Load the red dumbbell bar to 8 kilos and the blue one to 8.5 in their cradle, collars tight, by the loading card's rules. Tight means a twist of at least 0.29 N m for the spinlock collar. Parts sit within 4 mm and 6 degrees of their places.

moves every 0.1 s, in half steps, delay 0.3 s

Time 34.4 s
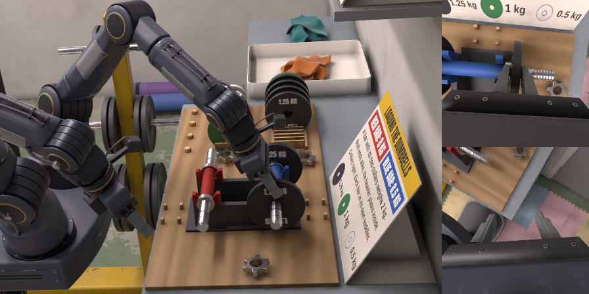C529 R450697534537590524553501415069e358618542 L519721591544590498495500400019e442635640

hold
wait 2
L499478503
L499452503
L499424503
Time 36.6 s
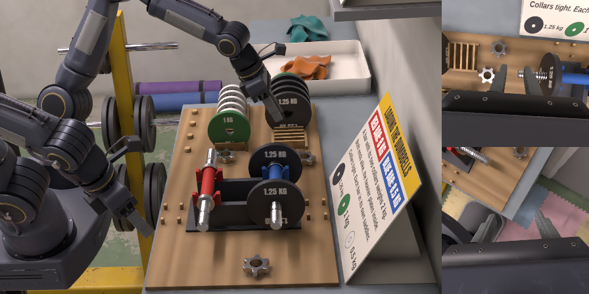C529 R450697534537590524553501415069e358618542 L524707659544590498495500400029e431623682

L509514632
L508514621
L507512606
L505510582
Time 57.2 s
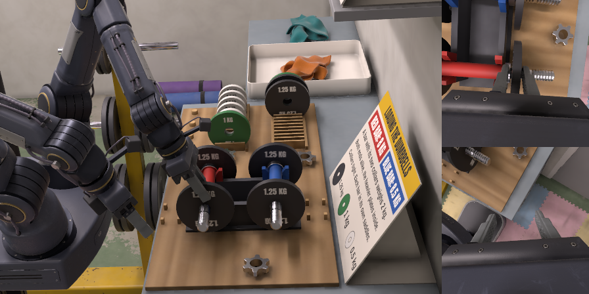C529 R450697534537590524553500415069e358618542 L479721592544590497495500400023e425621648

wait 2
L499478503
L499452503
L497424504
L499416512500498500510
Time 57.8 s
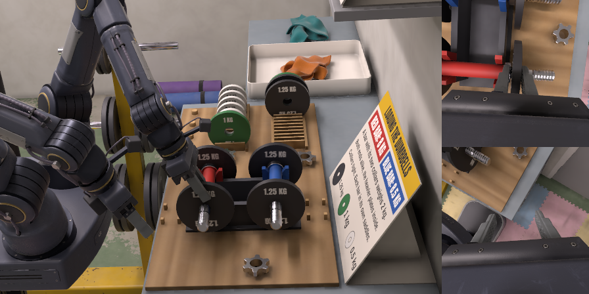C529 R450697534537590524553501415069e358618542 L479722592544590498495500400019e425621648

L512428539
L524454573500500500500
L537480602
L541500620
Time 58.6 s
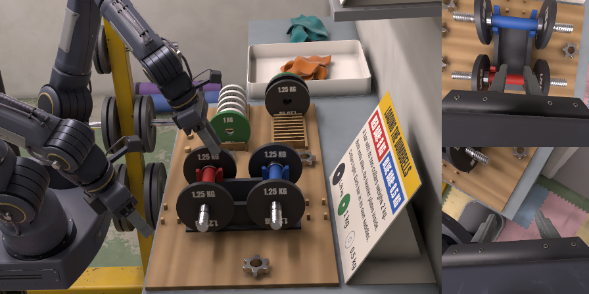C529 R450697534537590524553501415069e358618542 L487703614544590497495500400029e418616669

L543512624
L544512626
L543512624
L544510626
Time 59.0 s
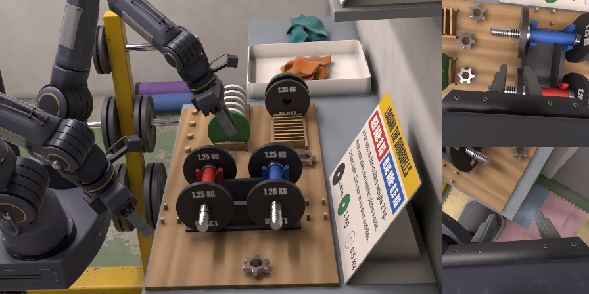C529 R450697534537590524553501415069e358618542 L495704637544590497495500400029e415616681

L544510626
L544510626
L542512622
L544512626
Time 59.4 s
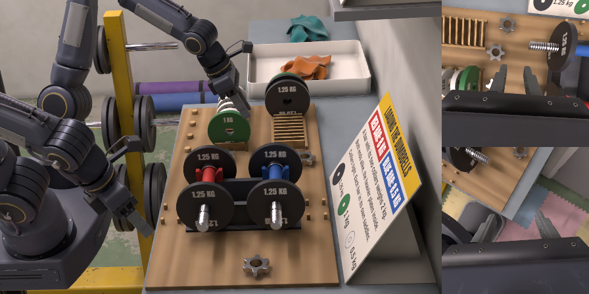C529 R450697534537590524553500415069e358618542 L506707666544590497495499400029e415617689

L543510624
L544510626
L543510624
L544512626
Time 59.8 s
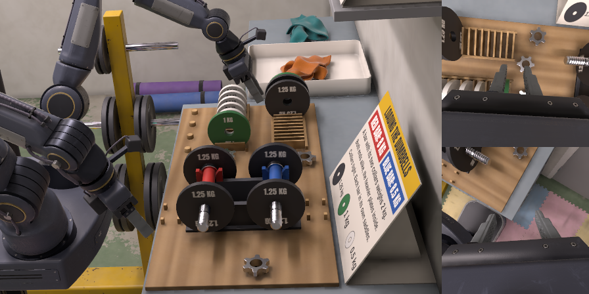C529 R450697534537590524553500415069e358618542 L515709691543590497495499400029e419621695

L540510614
L536510600e531544541
L526510576
L517510552
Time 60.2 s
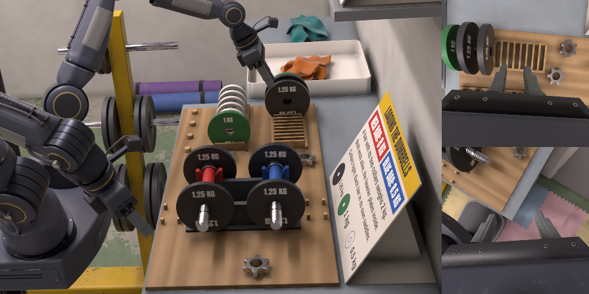C529 R450697534537590523553500415069e358618542 L523711713543590497495499400029e426629703

L508506525
hold
hold
hold
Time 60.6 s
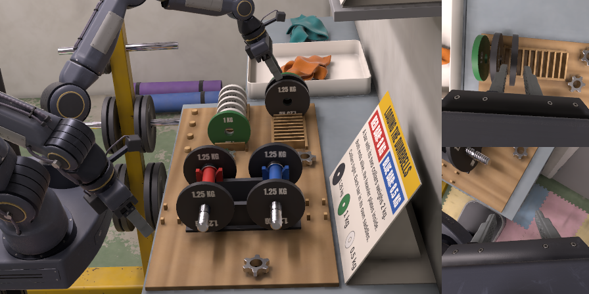C529 R450697534537590523553500415069e358618542 L529713730544590497495499400029e432637710

hold
hold
L498500496
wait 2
L497500499
hold
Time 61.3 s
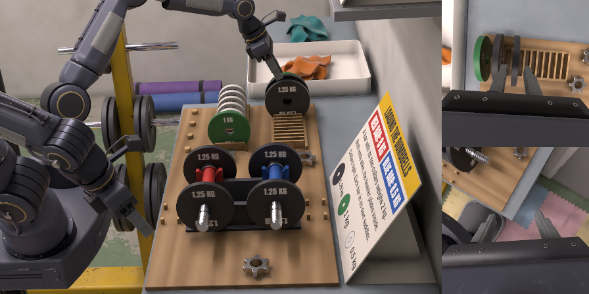C529 R450697534537590523553500415069e358618542 L530713731544590497495500400029e433637710

L499502498
L508514498
L516530497
L521546498
L523554498
L521548498
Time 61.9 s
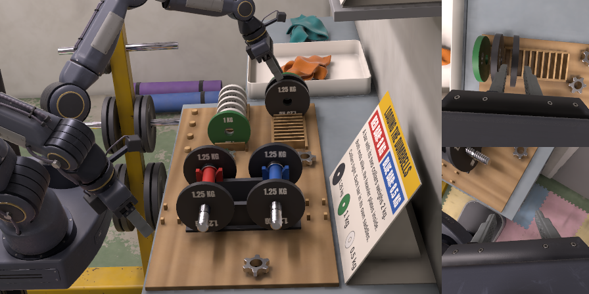C529 R450697534537590523553500415069e358618542 L530714731544590498495500400029e433638710

L514536497
L506518499
hold
L500500500
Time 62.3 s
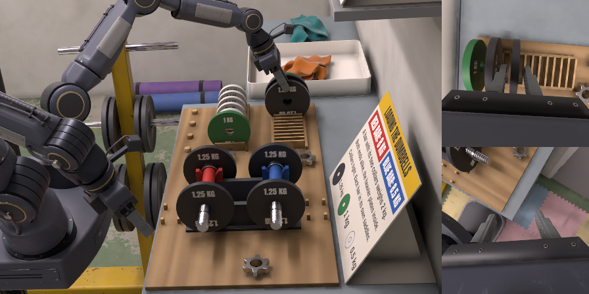C529 R450697534537590523553500415069e358618542 L535724730544590497495500400029e439644711

L499500498500500500478
hold
hold
hold
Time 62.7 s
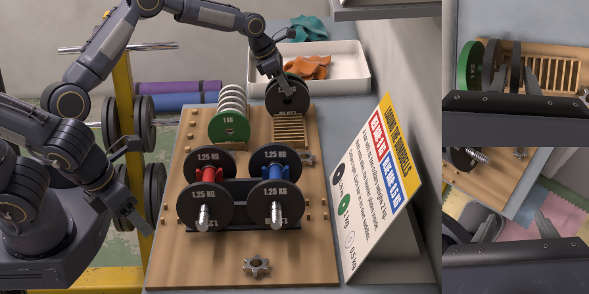C529 R450697534537590523553500415069e358618542 L536726731544590498495500400029e441645712

hold
hold
L496502497500500500500
hold
hold
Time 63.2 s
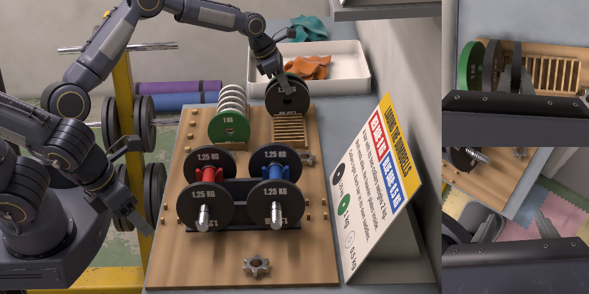C529 R450697534537590523553500415069e358618542 L536726731544590498495500400013e441645711

hold
L496488497
L496474497
L499446498
L498420496
L489402487
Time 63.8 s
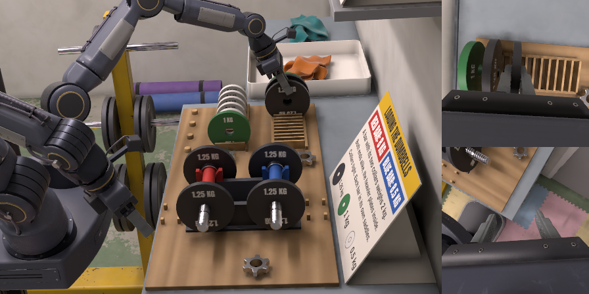C529 R450697534537590523553500415069e358618542 L536726730544590498495500400013e441645711

L476406474
L460424450
L443444430
L433452417
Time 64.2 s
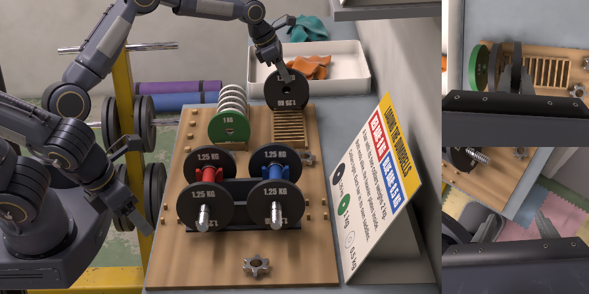C529 R450697534537590523553500415069e357618542 L536714730543590498495500400013e438641709

L431452418
L431454418
L433456417
L432462415
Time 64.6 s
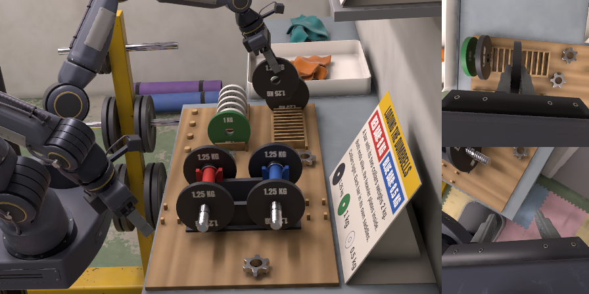C529 R450697534537590523553500415069e358618542 L528703719543590498495500400013e426629704

L432472415
L432492415
L432510415
L434532421
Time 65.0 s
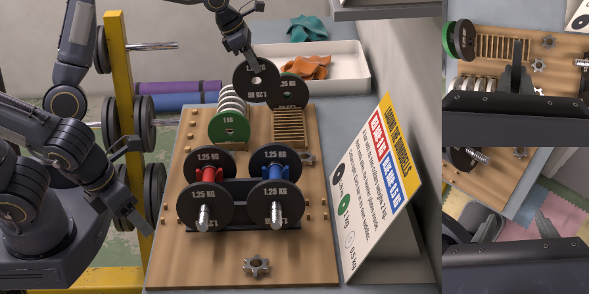C529 R450697534537590523553500415069e358618542 L513694700543590498495500400013e412620698

L435544423
L436552424
L440552427
L444554432
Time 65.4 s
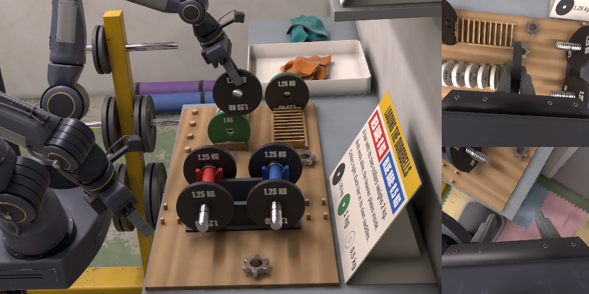C529 R450697534537590523553500415069e358618542 L499697684544590498495500400013e401616696

L449552436
L466546448
L477544458
L489540468
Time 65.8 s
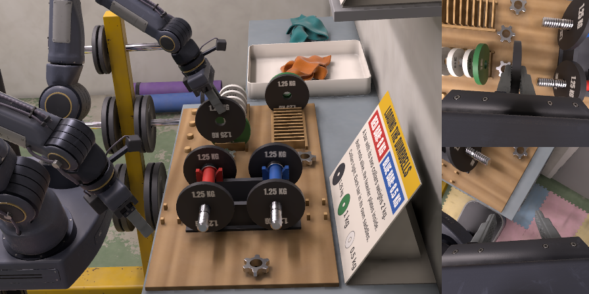C529 R450697534537590523553500415069e358618542 L487709669544590498495500400013e400616695

L492534475
L495518485
hold
hold
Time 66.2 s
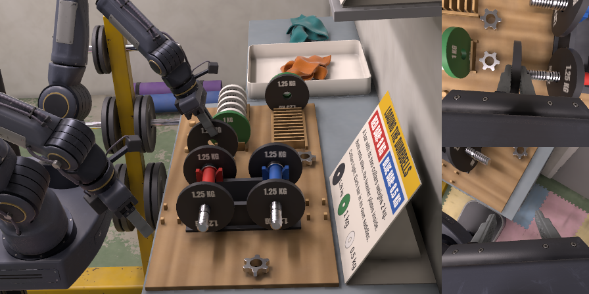C529 R450697534537590523553500415069e358618542 L483719659544590498495500400013e407616692

hold
hold
hold
L497498499
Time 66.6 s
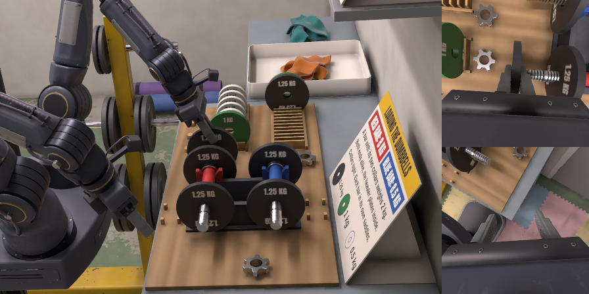C529 R450697534537590523553500415069e358618542 L483722658543590498495500400013e410617691

hold
L496498502
L496496502
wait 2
L495494494
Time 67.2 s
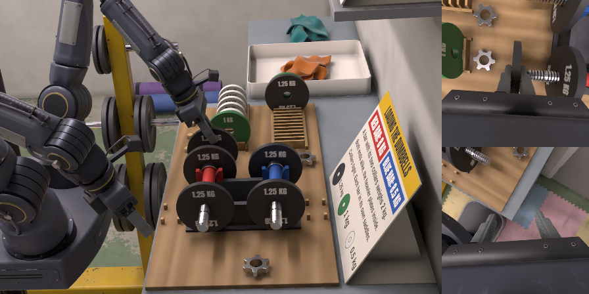C529 R450697534537590523553500415069e358618542 L483722658543590498495500400013e410617691

L495492489
L493492481
L495494476
L495496467
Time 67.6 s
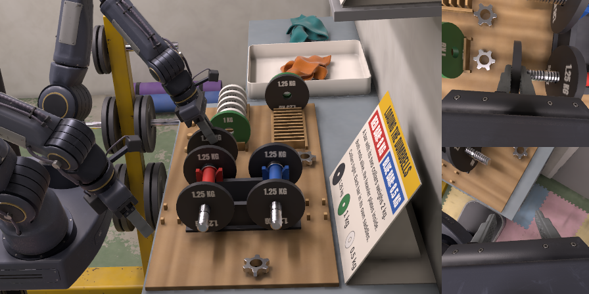C529 R450697534537590523553500415069e358618542 L483722657543590498495500400013e410617691

L494496456
L494494452
L493496450
L495496458
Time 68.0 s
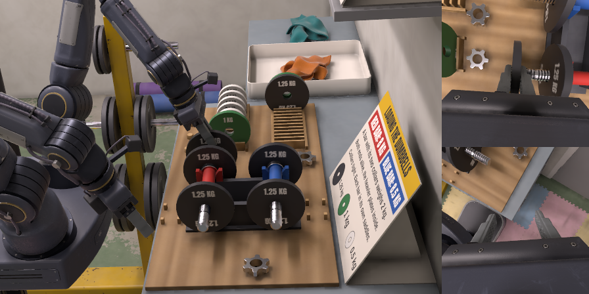C529 R450697534537590523553500415069e358618542 L482721652543590498495500400013e411616689

L496504469500500500510
L497502484500500500506
hold
hold
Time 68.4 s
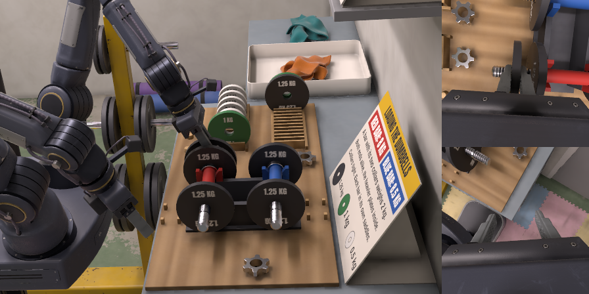C529 R450697534537590523553500415069e358618542 L482721642543590498495500400013e416617685

hold
hold
hold
hold
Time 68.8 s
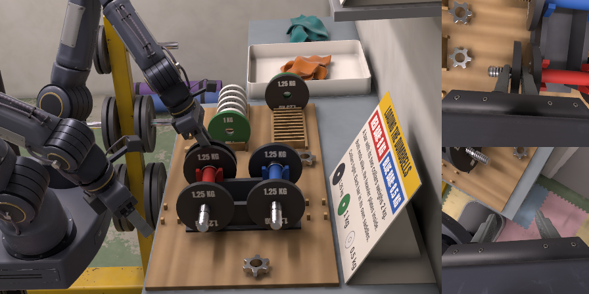C529 R450697534537590523553500415069e358618542 L482721641544590498495500400019e416617684

L498480501
L498454501
L500424500
L502412508500500500510
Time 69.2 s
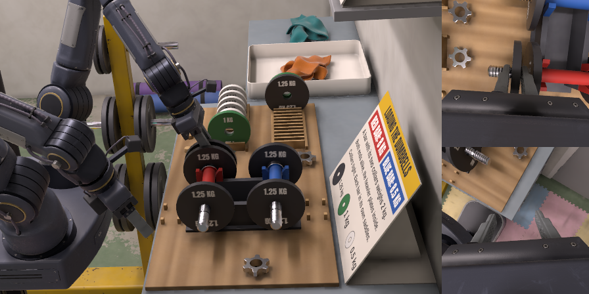C529 R450697534537590523553500415069e358618542 L481721641543590498495500400019e416617684

L517430539
L535458576
L549492605
L555508618
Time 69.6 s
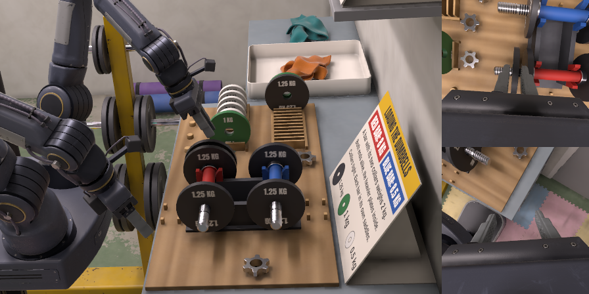C529 R450697534537590524553500415069e358618542 L482708641543590498495500400019e408615689

L558514623
L558514623
L559514625
L559516625
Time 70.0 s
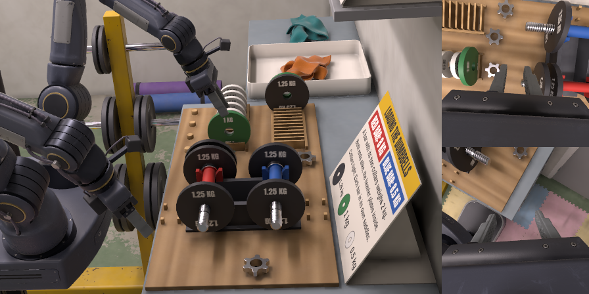C529 R450697534537590524553500415069e358618542 L491703660543590498495500400029e404616693

L559514625
L557514621
L556514619
L557516621e547540542
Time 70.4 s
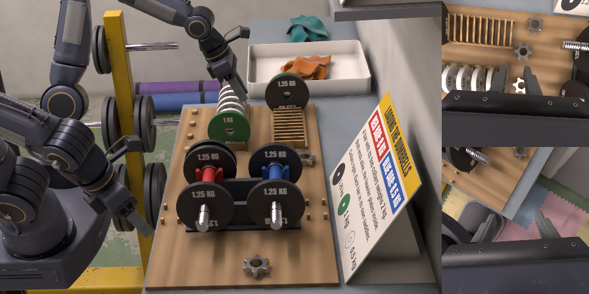C529 R450697534537590523553500415069e358618542 L505706689543590498495500400029e409618696

L560514622
L557514621
L552512610501500497500
L547512601
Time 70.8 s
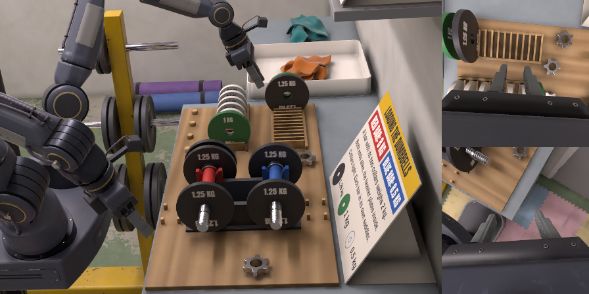C529 R450697534537590524553500415069e358618542 L517709714543590498495500400029e419625703

L538512577
L523510551
L510506524
L502502508
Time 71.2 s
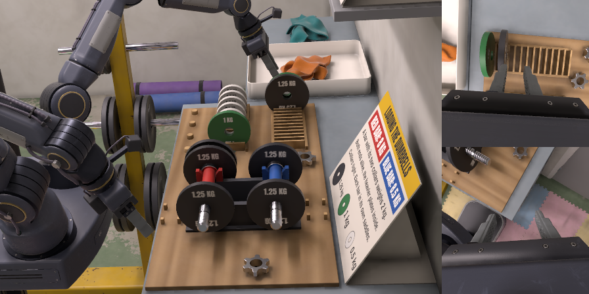C529 R450697534537590523553500415069e358618542 L527711734543590498495500400029e430637712

hold
hold
hold
hold
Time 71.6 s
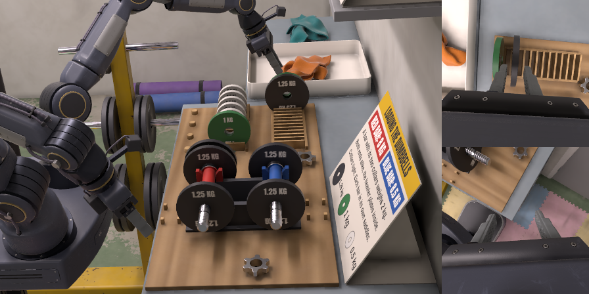C529 R450697534537590523553500415069e358618542 L530713741544590498495500400029e434642714

L496498497
hold
hold
hold
L507516501
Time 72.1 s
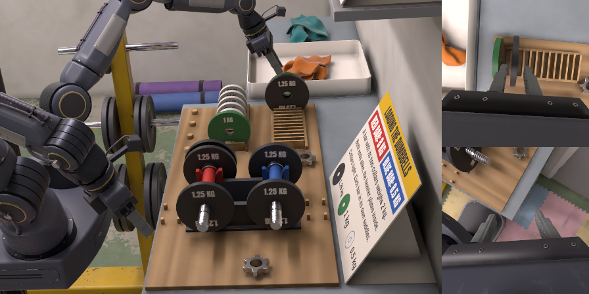C529 R450697534537590523553500415069e358618542 L530713741544590498495500400029e434641714

L515532499
L521550498
L524554499500500500500
L522550500
L517536498
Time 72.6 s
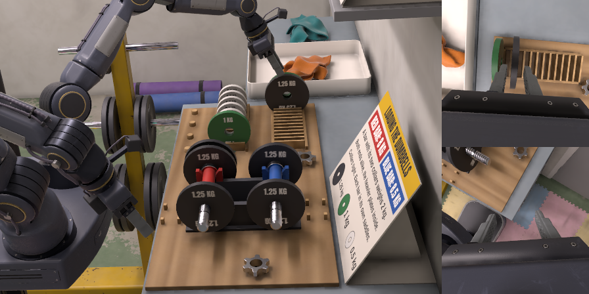C529 R450697534537590523553500415069e358618542 L532716741544590498495500400029e436643715

L508518498
hold
hold
L497500499500500500478
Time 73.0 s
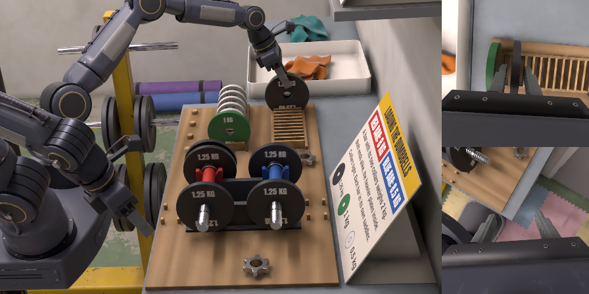C529 R450697534537590523553500415069e358618542 L537725741543590498495500400029e441650715

hold
hold
hold
hold
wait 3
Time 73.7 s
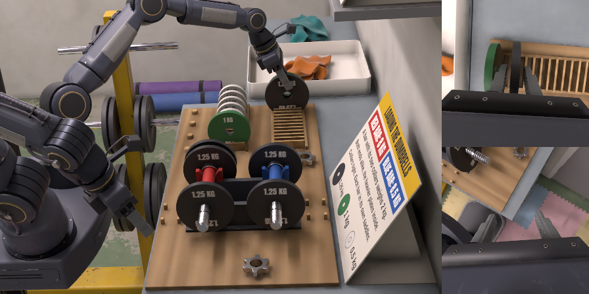C529 R450697534537590523553500415069e358618542 L537726740543590498495500400029e442650715

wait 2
L497488499
L497472499
L496446497
L497420495
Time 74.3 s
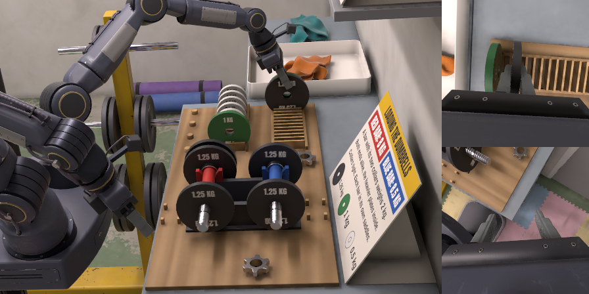C529 R450697534537590523553500415069e358618542 L537726741543590498495500400013e442650715

L490404480
L484412459
L476434427
L465464401
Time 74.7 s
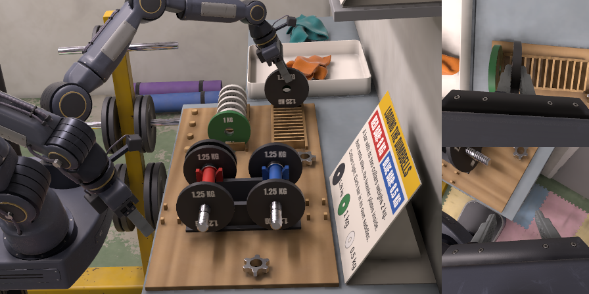C529 R450697534537590523553500415069e357618542 L537718741543590498495500400013e440648714

L460474386
L458476387
L459476389
L459478389
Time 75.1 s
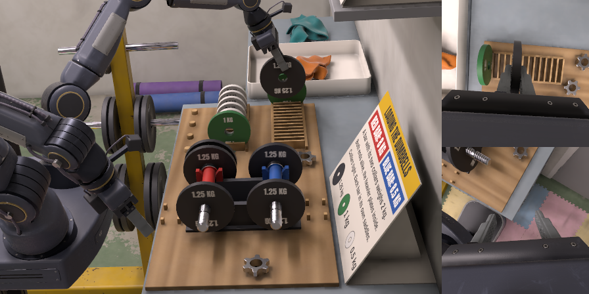C529 R450697534537590523553500415069e358618542 L534707731543590498495500400013e434636708

L460476386
L460476386
L460476391
L459478389
